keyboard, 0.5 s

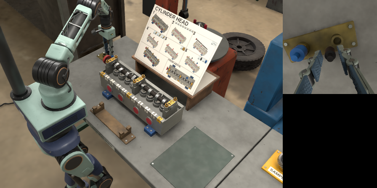R -207 1070 1444, 0 100 0, -68 0 74, 37. Base. Camera 1120, 0 71 70, 100 0 0

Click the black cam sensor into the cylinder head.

> x36
